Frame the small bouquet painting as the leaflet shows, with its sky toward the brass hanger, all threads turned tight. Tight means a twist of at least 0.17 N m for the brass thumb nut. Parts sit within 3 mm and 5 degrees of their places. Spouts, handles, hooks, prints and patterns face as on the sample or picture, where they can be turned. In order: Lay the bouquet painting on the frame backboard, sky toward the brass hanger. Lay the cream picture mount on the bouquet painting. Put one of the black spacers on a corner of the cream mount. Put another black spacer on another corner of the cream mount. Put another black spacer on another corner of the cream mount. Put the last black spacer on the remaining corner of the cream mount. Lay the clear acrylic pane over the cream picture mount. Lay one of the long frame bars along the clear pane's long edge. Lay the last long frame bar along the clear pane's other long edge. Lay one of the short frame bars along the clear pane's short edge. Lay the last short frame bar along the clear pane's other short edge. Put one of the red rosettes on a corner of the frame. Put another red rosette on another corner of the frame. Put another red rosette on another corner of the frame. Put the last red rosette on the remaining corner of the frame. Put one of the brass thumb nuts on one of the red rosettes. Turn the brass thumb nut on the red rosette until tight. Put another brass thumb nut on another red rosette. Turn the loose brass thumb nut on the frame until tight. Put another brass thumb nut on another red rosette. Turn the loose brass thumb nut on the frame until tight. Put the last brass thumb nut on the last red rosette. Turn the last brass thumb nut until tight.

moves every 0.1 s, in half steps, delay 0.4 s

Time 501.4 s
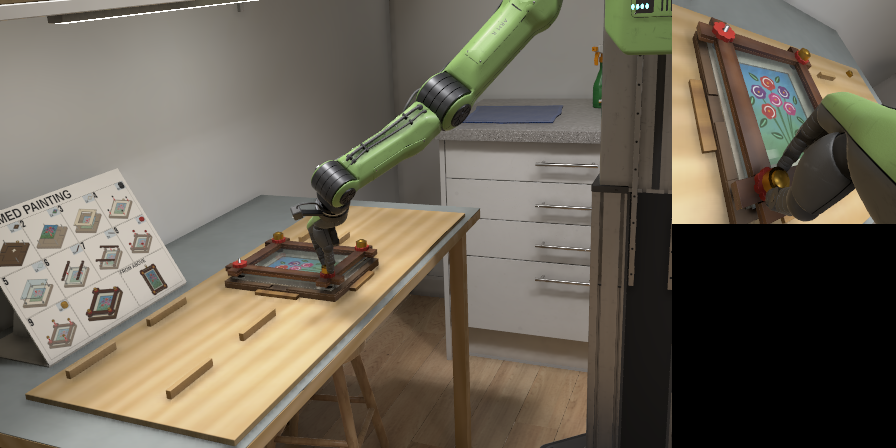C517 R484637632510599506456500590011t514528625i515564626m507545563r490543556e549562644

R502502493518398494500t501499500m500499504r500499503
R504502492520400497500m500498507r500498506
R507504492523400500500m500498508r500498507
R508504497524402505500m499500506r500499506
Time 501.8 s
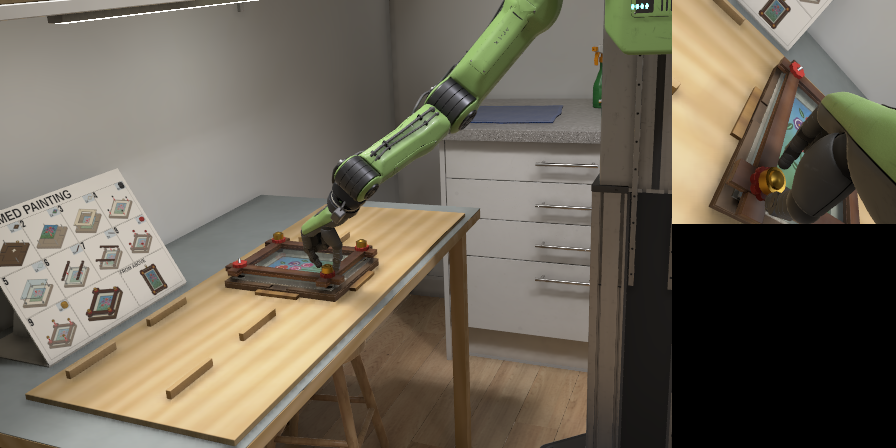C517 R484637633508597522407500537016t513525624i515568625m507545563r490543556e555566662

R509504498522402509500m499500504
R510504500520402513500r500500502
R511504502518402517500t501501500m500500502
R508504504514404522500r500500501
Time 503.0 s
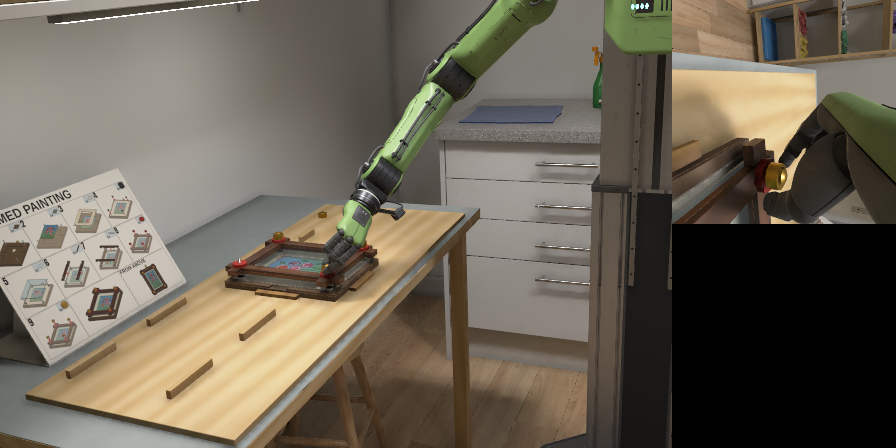C517 R485638633426567491512500401016t515525625i515569626m506543574r490540566e560556692

hold
R500500500
Rt500506500i500495500
hold
R499500498500502500500i500495500
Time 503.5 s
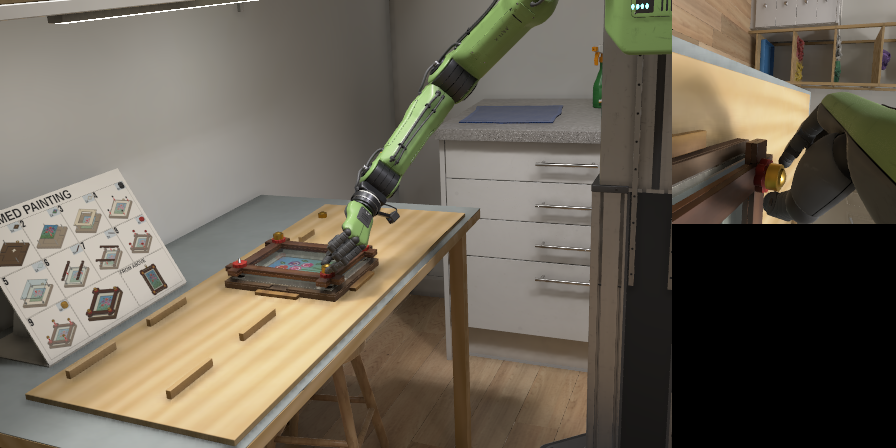C517 R485638633425564487517500401016t515525625i515569626m506543574r490540566e560556692

R500500500i500500499
R500500500501506494500t501506498i501493498
R498498497502520486500t501512496i502487496m500500497r500500497
R497496492500538477500t502517494i503481494
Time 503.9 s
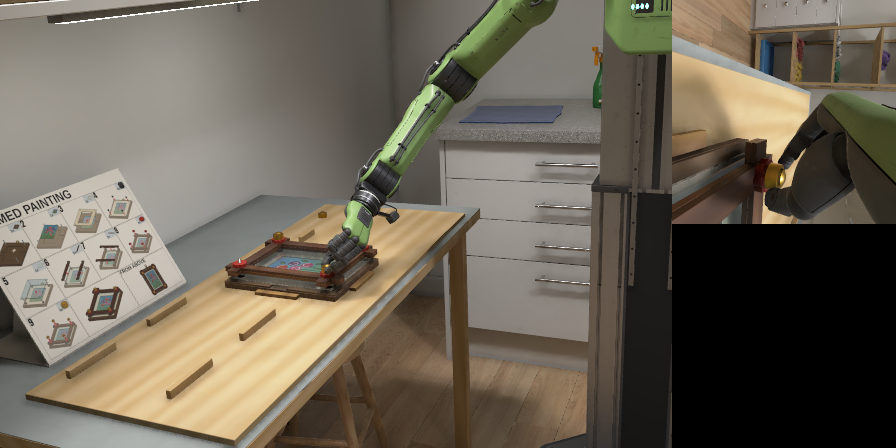C517 R485638632425564487517500401011t515529625i515566626m506543574r490540566e560556692

R496496491499560468500m500500497r500500497
R496494491495580466500i502483495m500500497r500500497
R496494491490592470500m500500497
R494496492486596475500m500500497r500500497
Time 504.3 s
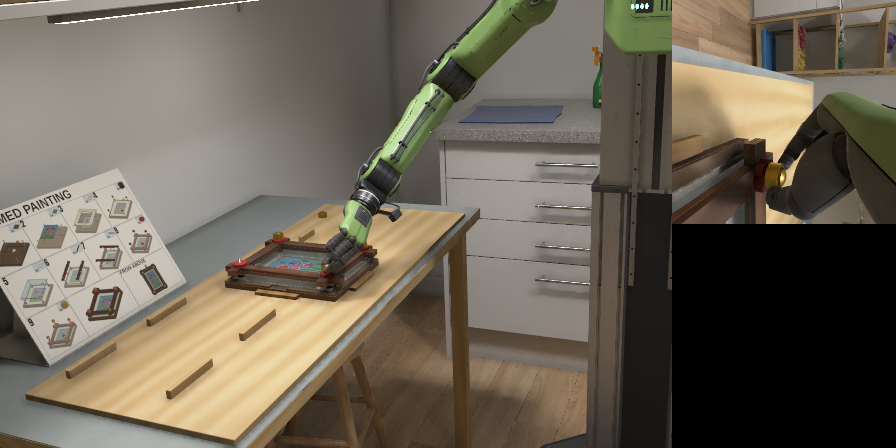C517 R485638632430572499502500400008t515531624i516565625m506543572r490541564e559555693

R492494493484598479500
R492494496481600484500m500500497r500501497
R493496498478600487500
R493496498477600492500
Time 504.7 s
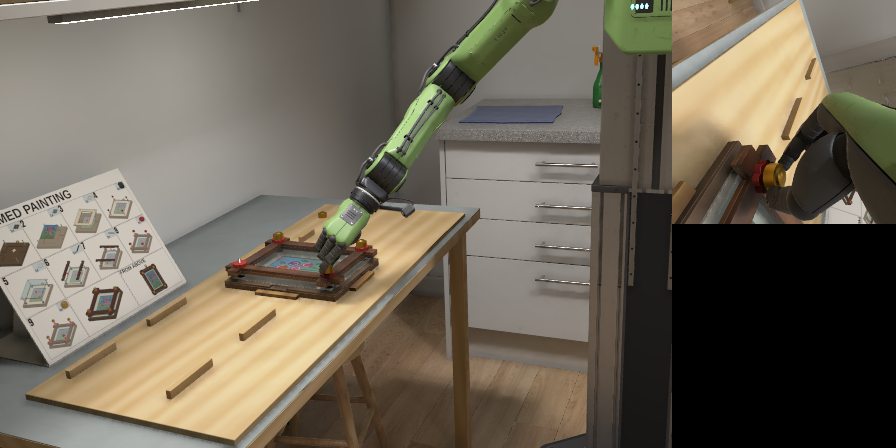C517 R484638632458586530441500419008t515531624i515564625m506544569r490541561e559559687

R493496500476600495500i502485495m500500497r500501498
R494496502478600501500
R496496501479600506500
R496496501483600508500t504517495m500501499r500501499
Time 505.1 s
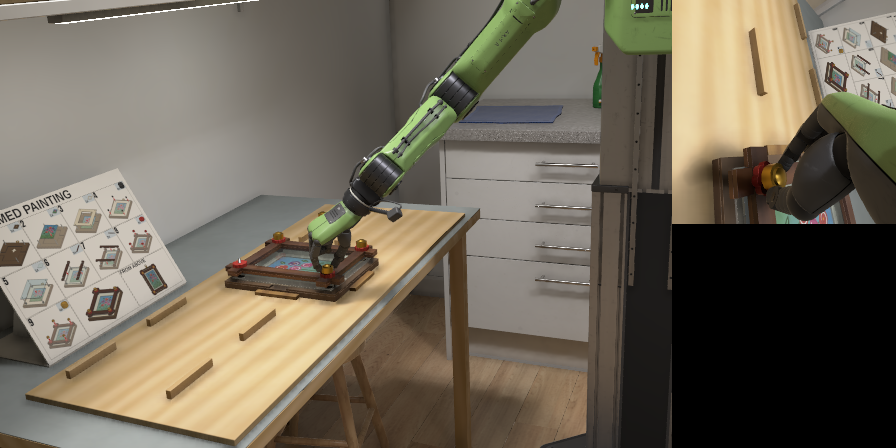C517 R484638632493594534402500481008t514531624i515563625m506544566r490542558e557565673

R497496502487600510500
R497496502488600511500
R497496502492600513500
R496496501494586512500
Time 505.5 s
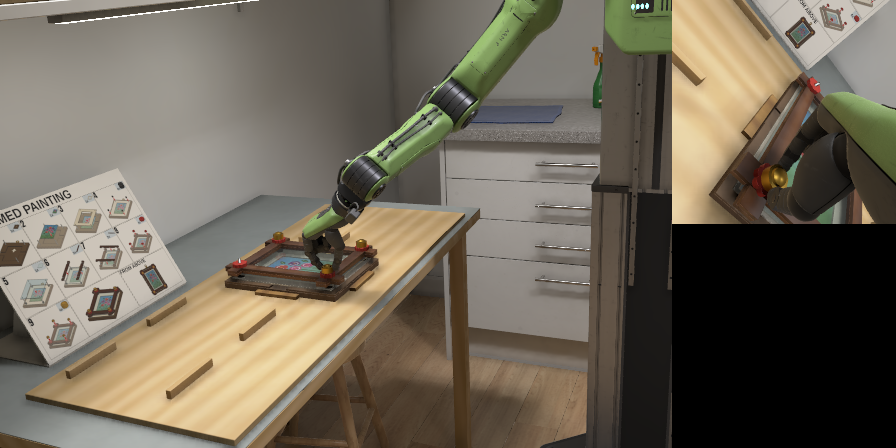C517 R484638632511598517415500553008t513530624i515563625m506544563r490543556e554566658

R496496501496550508500
Rt507517495i502486496
hold
hold
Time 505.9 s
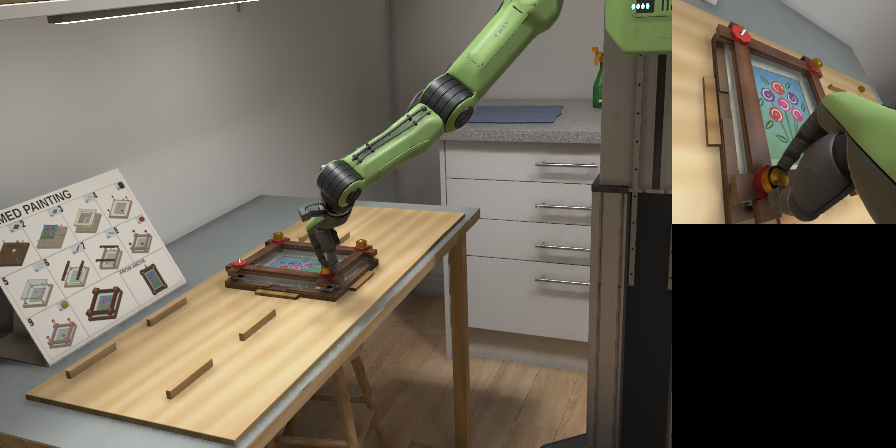C517 R485638632509600503470500595009t512530624i515563625m506545563r490543556e548559639

R494498499500474497500t504512497i501491497
R494498499502446493500t500503499i500498499
R494498499504422489500t499499500i500501500
R493498498507406490500t499498500i500502500
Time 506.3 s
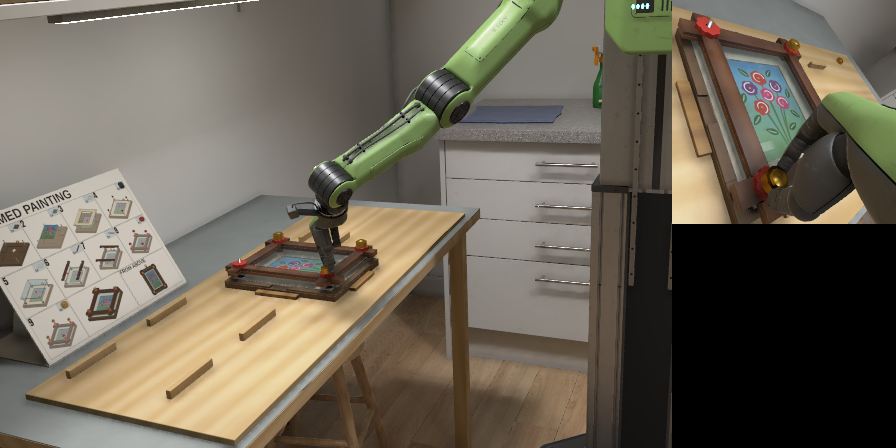C517 R485638632508600502477500597009t513530624i515562625m506545563r490543556e547558637

R496500495510398490500t499497500i500503500
R501502494513398490500
R502504493517398492500
R504504492519400496500t500499500i500501500m500500502r500499502
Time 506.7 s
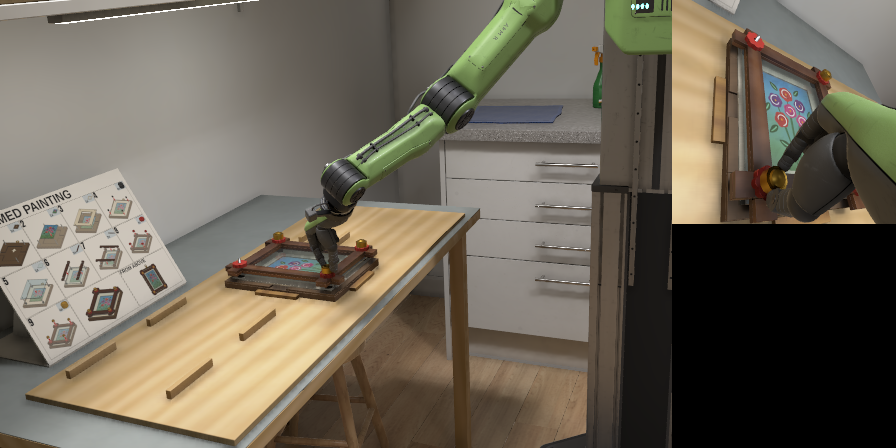C517 R484637633512599511431500573012t513527624i515564625m506545563r490543556e552564652

R506504495522400499500t501499500i500501500m500499506r500499505
R508502497522402503500t502499500i500501500r500497507
R509502498522402509500t502500500i500501500m500500503r500498507
R509504498521402512500m500498504r500499505
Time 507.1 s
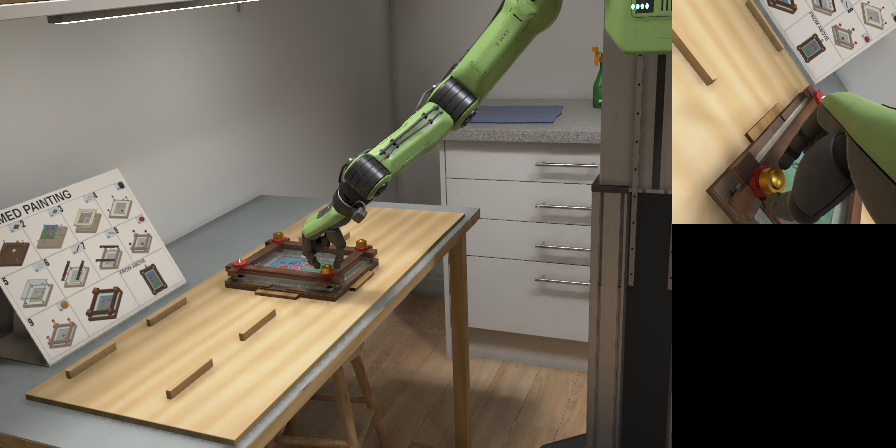C517 R484637632502596529400500506015t512526624i515567625m506545563r490543556e556565668

R510504500519402516500m500499504r500500503
R510504503516402521500r500500502
R509506506512404523500m500500502
R507506510509408528500m500501502
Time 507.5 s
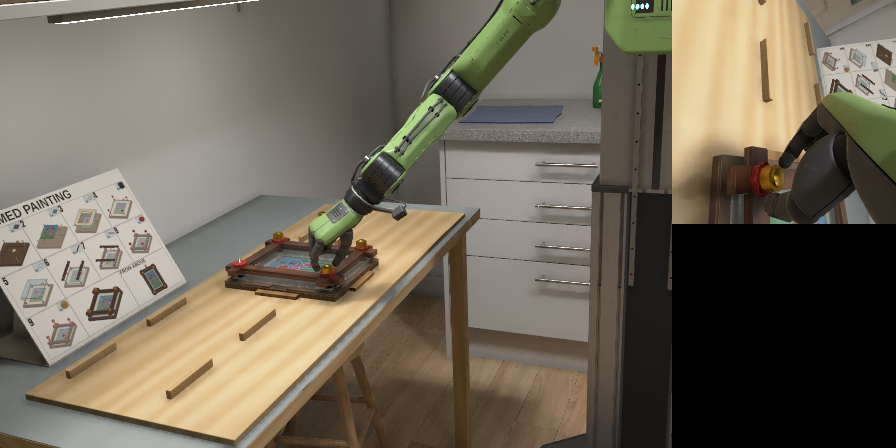C517 R484637632471589536422500437016t514525624i515568625m507543569r490540564e558561682

R506506511503416535500
R507504510500428537500
R506502505499458526500m500501501
R503500500498484511500
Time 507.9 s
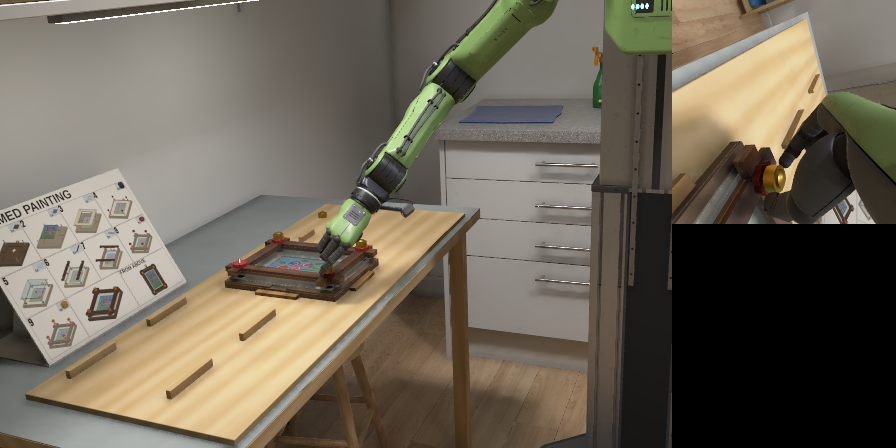C517 R485638632437577511483500401015t514525624i515568625m507542573r490540566e559555692

R500498497
hold
Rt501504500i500497500
Rt501505500i500496500
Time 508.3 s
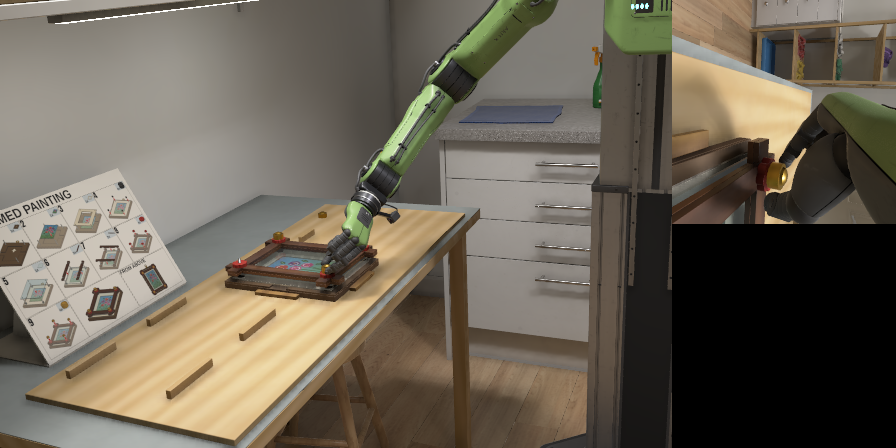C517 R485638633424564487517500402016t514525624i515568625m507543574r490540566e560556692

R500500500500502497500i500496500
Rt500504500i500495500
R499500498500504497500t500504500i500501500
R498498497502516489500t500500499i500498500
R496496495503530480500t501506498i501492498m500500499r500500499
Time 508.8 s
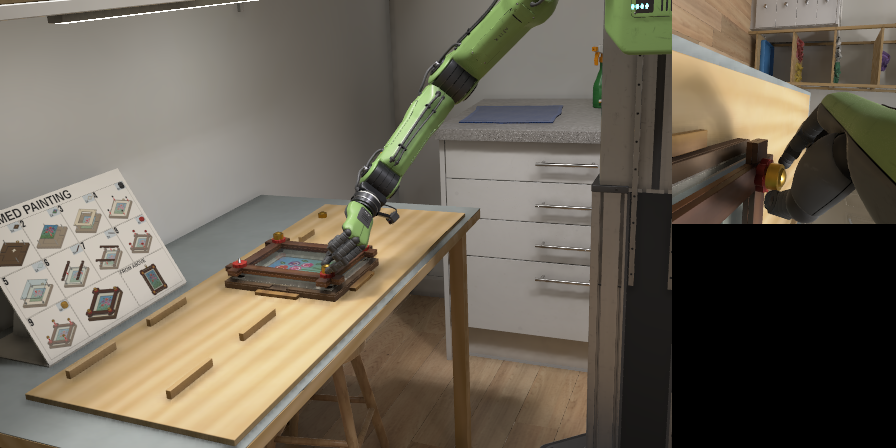C517 R485638633424564487517500402011t515529624i515566625m507544574r490540566e560556692

R494496492500554473500t501512496i502485496m500500497r500500497
R494496492495576466500t502516495i503482494
R494494492492590469500m500500497r500500497
R494496495488596474500t501516495m500500497r500500497
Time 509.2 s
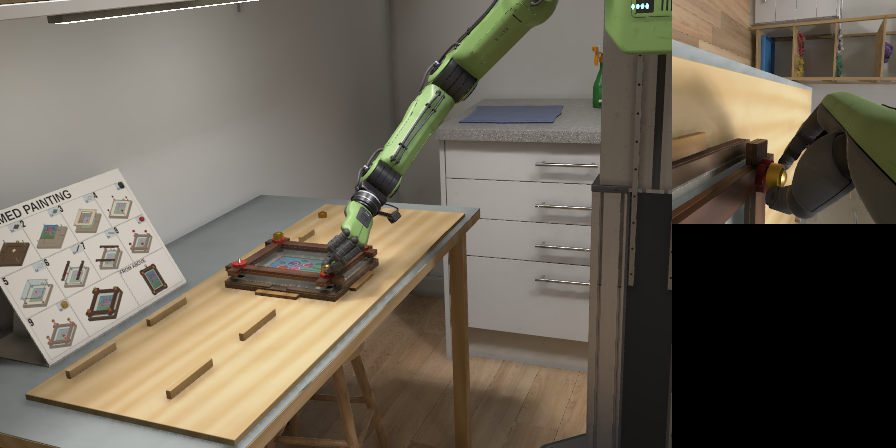C517 R485638632428569494508500400010t515530624i515566626m507544574r490540566e559555693

R492496496484598479500m500500497
R492496499482598483500m500500497r500500497
R491496502479600486500
R493496500477600490500t502516495m500500497r500501497
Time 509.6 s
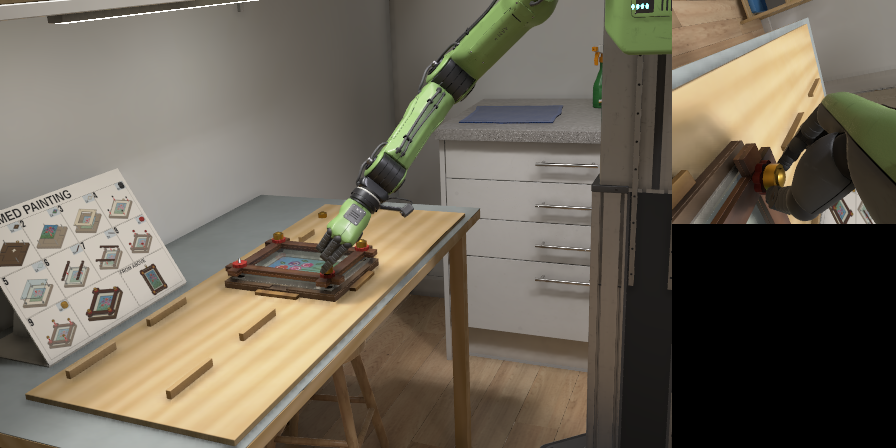C517 R485638632451584526453500412008t515531624i516564625m507544571r490540562e559558688

R494496502478598494500
R494496505479598498500t503517495m500500497r500501498
R495496506480600503500
R496496505480600507500m500501498r500501499
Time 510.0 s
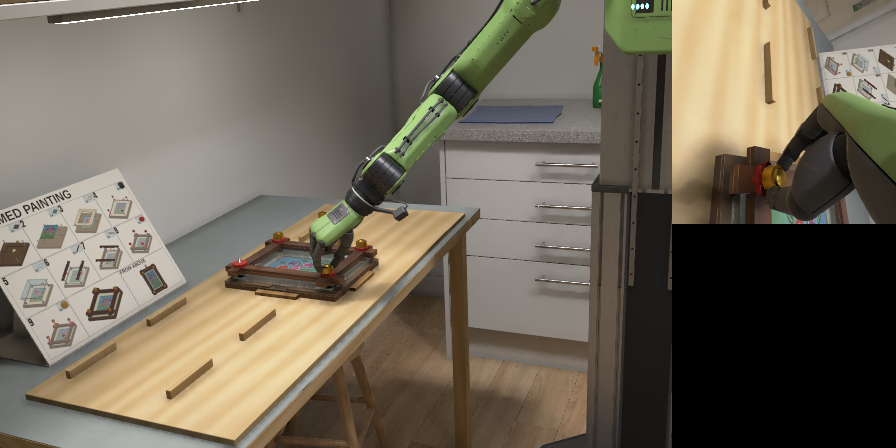C517 R484638632487593535406500467008t515531624i516563625m507544567r490540559e558564674

R496498505484600509500
R498498504488602511500
R499498506491600512500
R499498506494592512500
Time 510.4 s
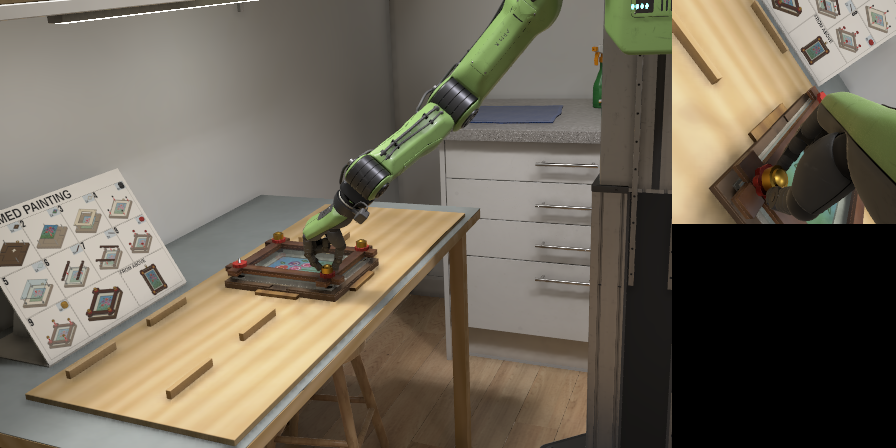C517 R484638632509598520408500540008t514530624i516563625m507544564r490542557e554566659

R500498503497560510500t505517495i501485495m500500499r500501499
hold
hold
hold
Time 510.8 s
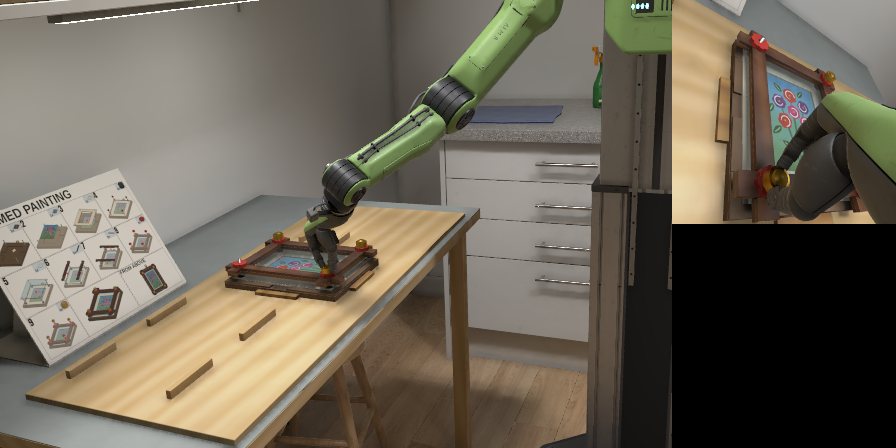C517 R484638632510599504459500591009t513530624i516563625m507545563r490542557e548560640

R497498502502474496500t504514496i502488496
R496498501504448492500t501505499i501495499
R496498501506424491500t499499500i500501500
R497500500507406490500t498498500i500502500
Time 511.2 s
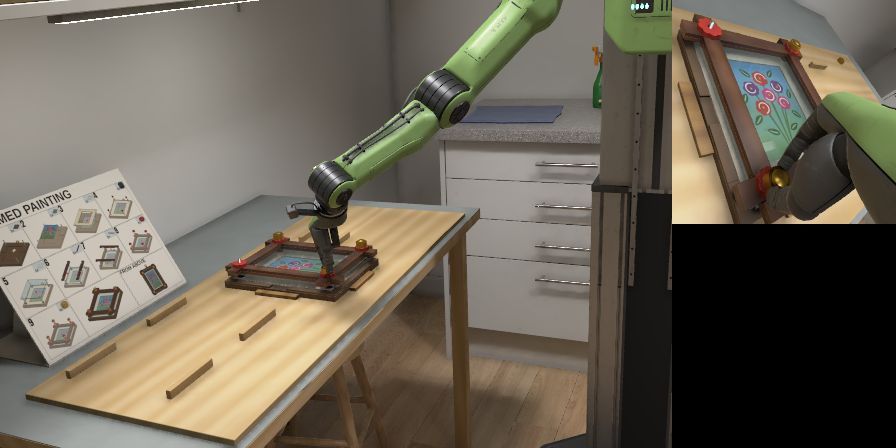C517 R484638632508600502476500597009t515531624i515563625m507545563r490543556e547558637

R500500500510398490500t499498500i500504500
R502502496516398491500t499498499
R504502495517400492500i500502500
R504504495519400496500m500500501r500499501
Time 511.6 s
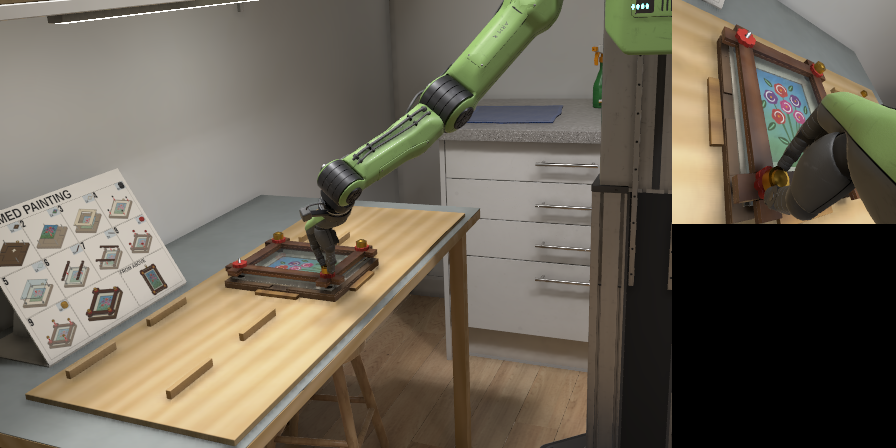C517 R484637632511599509438500579011t516528625i515564625m507545562r490543556e552564652

R506504495522400499500t500499500m500499506r500498505
R508502494522400503500i500501500r500497506
R509502496523402508500m499500506r500498507
R510504500521402512500m499500502r500499506
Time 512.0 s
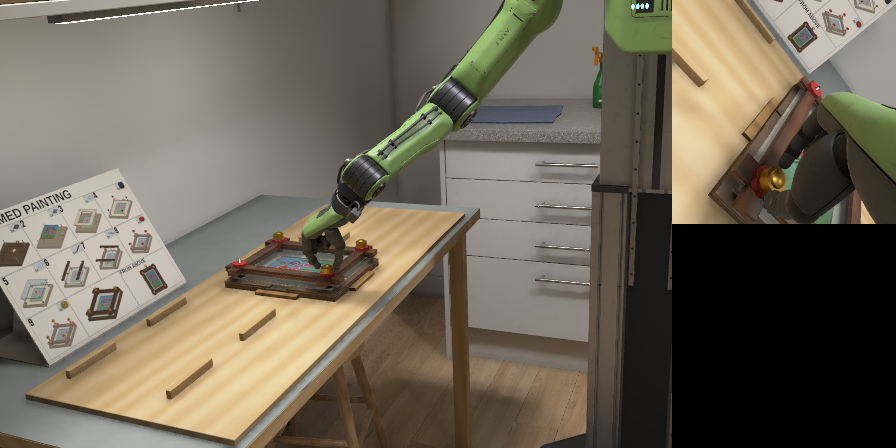C517 R484637632504596527401500516015t515526624i515568625m507545563r490543556e556565668

R510504503518402517500m500500502
R508504504516402521500m500500502
R509506506514406525500
R509506508510408530500m500500502
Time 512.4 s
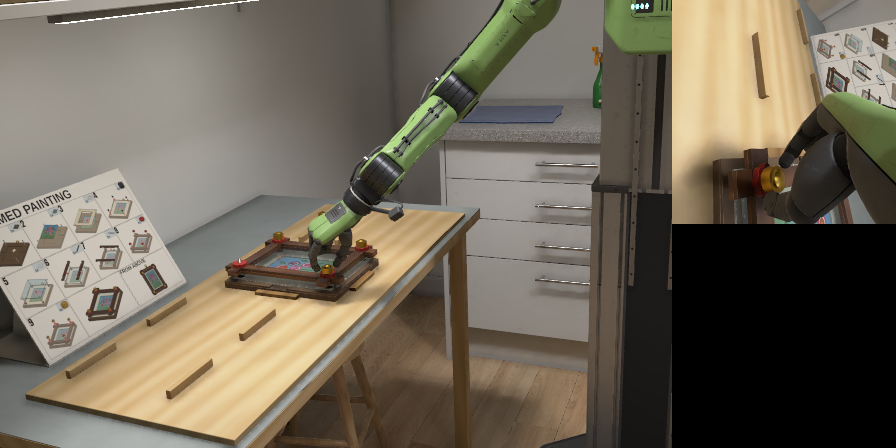C517 R484637632475590537417500444016t515525624i515569625m506544569r490540563e559561682

R506506508503416535500m500500502
R506504508500428537500m500500502
R506502505499458526500m500500502
R503498500497484510500m500500502
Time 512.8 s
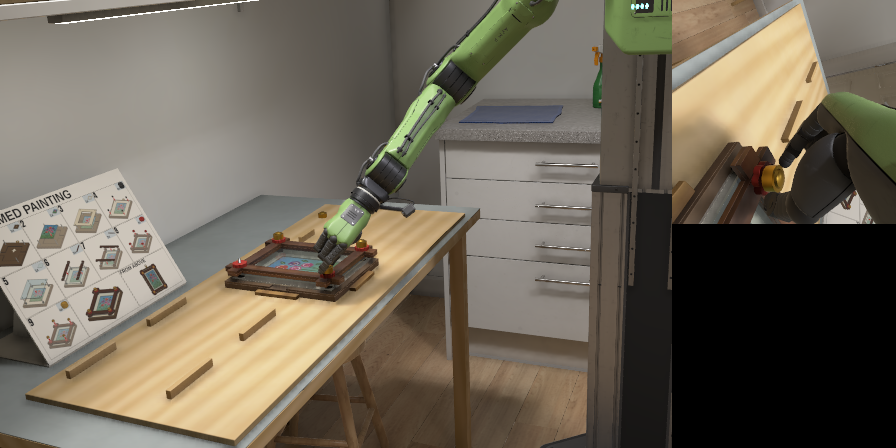C517 R485638632441579516474500403016t515525624i515569625m506544571r490540566e559556692

R500498497498498501500
hold
hold
Rt500503500i500497500
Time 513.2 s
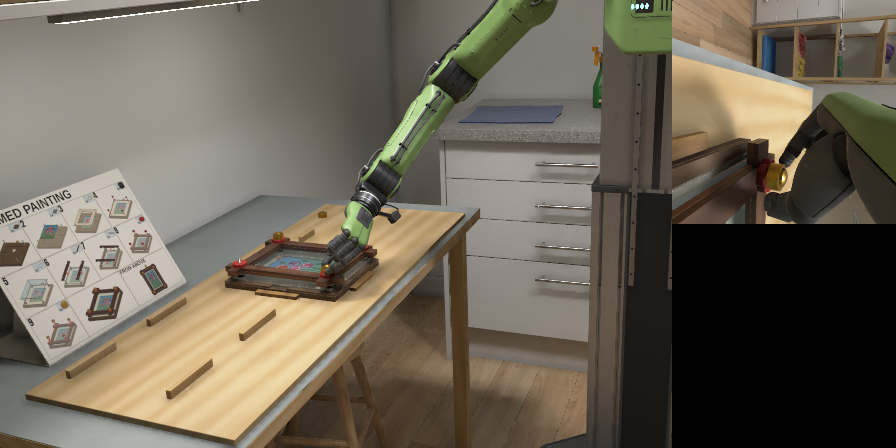C517 R485638633424564487517500401016t515525624i515569625m506543573r490540566e560556692

Rt500504500i500496500
Ri500496500
R500498500500504497500t500503500i500496500
R498498497502516489500t500501500i500498500
R498498494500532480500t501508498i501491498m500500498r500500499
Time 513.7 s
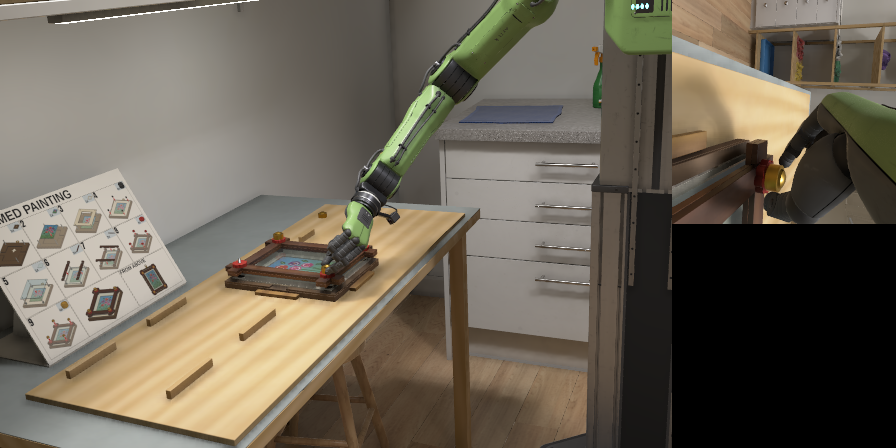C517 R485638632424564487517500401014t515526624i515568625m506543574r490540566e560556692

R496496491498554471500t501514496i502485495m500500497r500500497
R494494492498574467500t502516495i502485495m500500497
R494494492492588469500t502517495i502485495m500500497r500500497
R492496493488596474500m500500497r500500497
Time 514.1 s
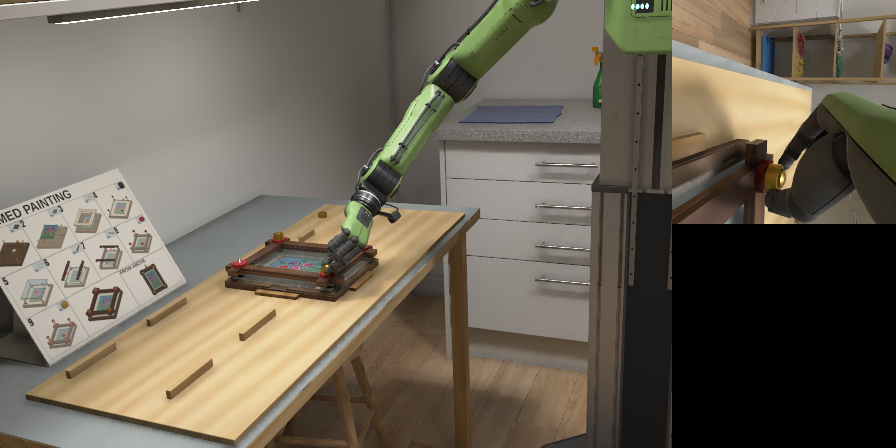C517 R485638632427568494509500400011t515528624i515566626m506543574r490540566e559556692

R492494496485600476500m500500497
R492494499481600482500t503517495m500500497r500500497
R491496502479598486500
R493496500478598491500m500500497r500501497
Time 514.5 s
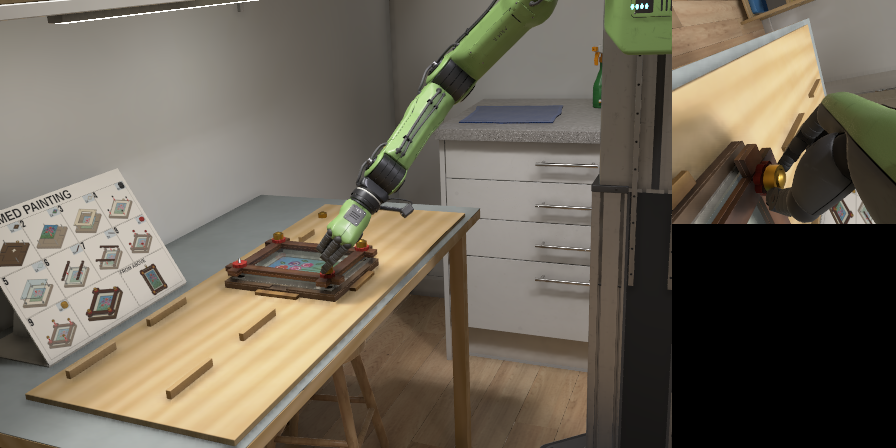C517 R485638632451584525453499411009t514530624i515563625m507544570r490540562e559559687

R494496502478600494500
R494496505479600498500t504516495m500500497r500501498
R496496505480600503500
R498496507480600507500m500501498r500501499
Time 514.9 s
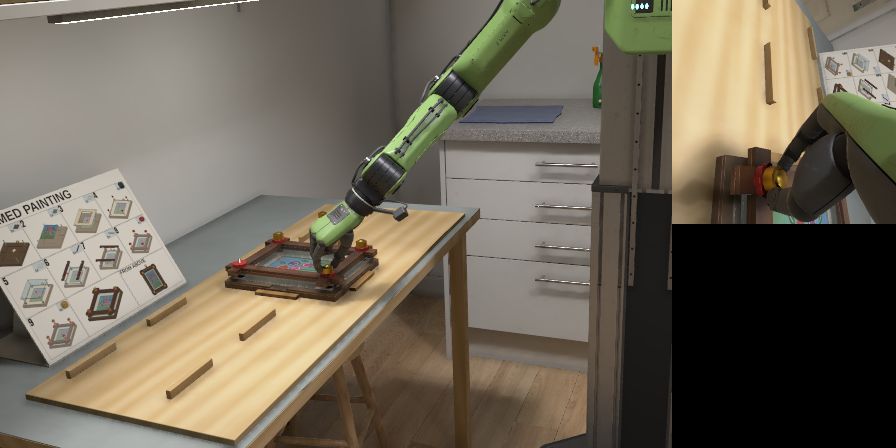C517 R484638632487593535406500466009t514530624i515563625m507544567r490540559e558565674

R499496506484600509500
R499496506490600510500
R501498504491600512500
R500498503495594514500
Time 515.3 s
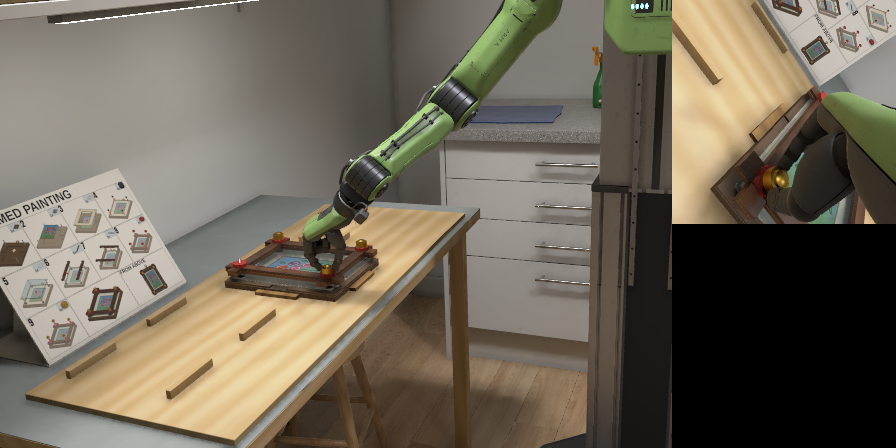C517 R484638632509598520408500540008t514530624i515563625m507544564r490541557e554566659

R501498502497560510500
R501498502
hold
R500498503500500500500
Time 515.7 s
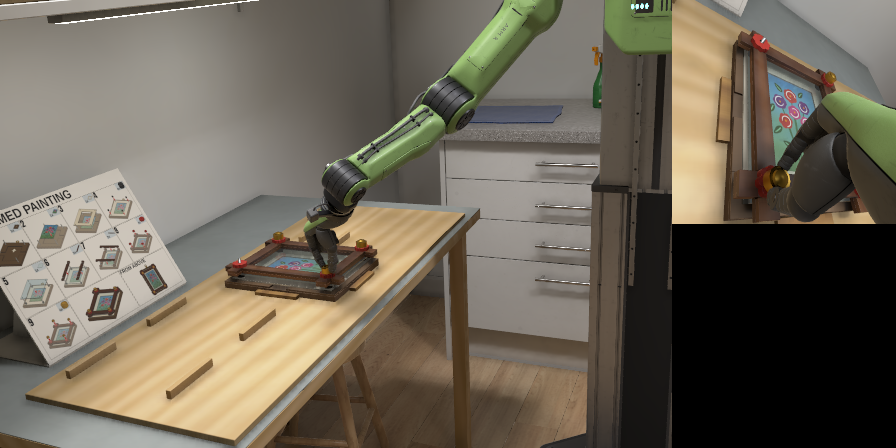C517 R484638632509599504459500591009t514530624i515563625m507545563r490542556e548560640

hold
hold
R498498501502474496500t503512497i502488497r500501500
R498498501504448492500t501505499i500495499
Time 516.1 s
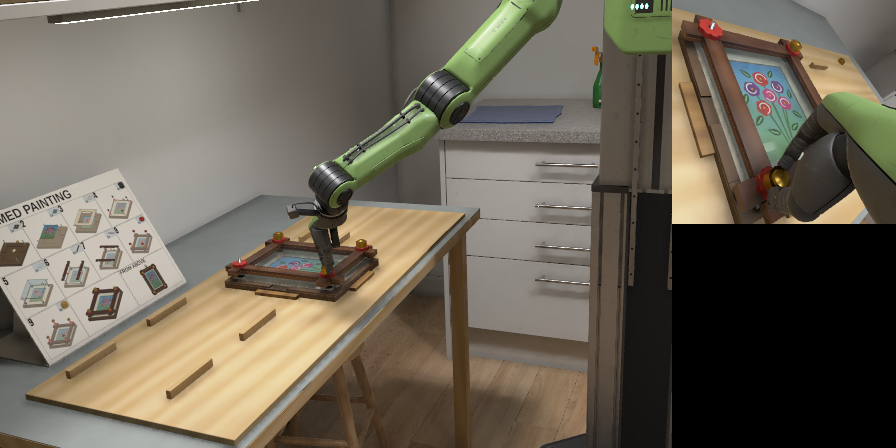C517 R484638632507600502476500597009t514531624i515563625m507545563r490542556e547558637

R497498500504424489500t500499500i500501500r500499500
R499500498507408490500t499499500i500502500r500499500
R500500497510400490500t499498500i500503500
R502502496513398490500
